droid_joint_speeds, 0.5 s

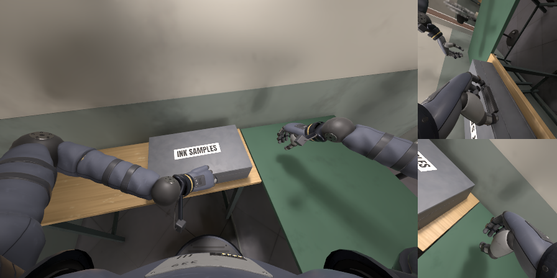R joints 55 73 -73 110 61 -43 23, 511 -319 148, 0 0 -100, 93 36 0, 20, tips 15 29 124, 21 65 125, 4 64 125, -13 65 121, -28 66 109. L joints 69 35 -115 132 5 -60 35, 369 24 105, 50 10 -86, -20 98 0, 45, tips 14 -6 124, 15 -88 125, 6 -45 62, -10 -43 56, -22 -42 51. Torso joints 812. Base. Head 0 52. Camera 125 -1 676, 62 0 -79, 0 -100 0

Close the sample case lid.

[0.00, 0.00, 0.00, 0.00, 0.00, 0.00, 0.00, 0.79, 0.000, 0.000, 0.000, 0.000, 0.000, 0.000, 0.000, 0.000, 0.000, 0.000, 0.000, 0.000, 0.000, 0.000, 0.000, 0.00, 0.00, 0.00, 0.00, 0.00, 0.00, 0.00, 0.34, 0.003, 0.026, 0.000, 0.001, -0.029, 0.001, 0.000, 0.003, 0.015, 0.000, 0.002, 0.010, 0.001, 0.004, 0.007, 0.000, 0.000, 0.000, 0.000, 0.00, 0.00]
